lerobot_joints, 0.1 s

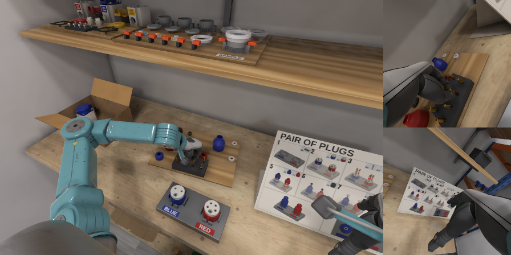R joints 118 21 -51 98 71 -113 66, 491 -75 342, 9 11 -99, 99 6 10, 96, tips 15 -12 123, 21 106 124, 4 106 125. L joints 138 83 -121 127 66 -71 59, 474 374 79, 0 0 -100, -98 -20 0, 0, tips 15 -37 124, 16 -57 125, 6 -44 67. Torso joints 237. Base. Camera 202 -31 668, 42 64 -65, 84 -55 0
{"right_j1.pos": 117.8, "right_j2.pos": 20.8, "right_j3.pos": -51.2, "right_j4.pos": 98.4, "right_j5.pos": 71.0, "right_j6.pos": -113.5, "right_j7.pos": 66.0, "right_grip.pos": 100, "right_thumb_x.pos": 15.0, "right_thumb_y.pos": -12.0, "right_thumb_z.pos": 123.1, "right_index_x.pos": 21.2, "right_index_y.pos": 105.6, "right_index_z.pos": 124.3, "right_middle_x.pos": 4.0, "right_middle_y.pos": 106.3, "right_middle_z.pos": 125.3, "left_j1.pos": 137.9, "left_j2.pos": 82.8, "left_j3.pos": -120.9, "left_j4.pos": 127.0, "left_j5.pos": 66.0, "left_j6.pos": -71.5, "left_j7.pos": 58.9, "left_grip.pos": 0, "left_thumb_x.pos": 15.1, "left_thumb_y.pos": -36.8, "left_thumb_z.pos": 124.1, "left_index_x.pos": 16.4, "left_index_y.pos": -56.8, "left_index_z.pos": 125.3, "left_middle_x.pos": 6.1, "left_middle_y.pos": -43.7, "left_middle_z.pos": 66.9, "t1.pos": 236.9, "forward.pos": 0.0, "left.pos": 0.0, "turn_left.pos": 0.0}

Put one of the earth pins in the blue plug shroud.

{"right_j1.pos": 117.8, "right_j2.pos": 20.8, "right_j3.pos": -51.2, "right_j4.pos": 98.4, "right_j5.pos": 71.0, "right_j6.pos": -113.5, "right_j7.pos": 66.0, "right_grip.pos": 100, "right_thumb_x.pos": 15.0, "right_thumb_y.pos": -12.0, "right_thumb_z.pos": 123.1, "right_index_x.pos": 21.2, "right_index_y.pos": 105.6, "right_index_z.pos": 124.3, "right_middle_x.pos": 4.0, "right_middle_y.pos": 106.3, "right_middle_z.pos": 125.3, "left_j1.pos": 140.2, "left_j2.pos": 82.0, "left_j3.pos": -117.7, "left_j4.pos": 125.8, "left_j5.pos": 70.3, "left_j6.pos": -75.0, "left_j7.pos": 56.8, "left_grip.pos": 0, "left_thumb_x.pos": 15.9, "left_thumb_y.pos": -47.4, "left_thumb_z.pos": 121.1, "left_index_x.pos": 17.4, "left_index_y.pos": -47.2, "left_index_z.pos": 122.3, "left_middle_x.pos": 6.1, "left_middle_y.pos": -43.6, "left_middle_z.pos": 64.9, "t1.pos": 237.0, "forward.pos": 0.1, "left.pos": -0.2, "turn_left.pos": 0.0}
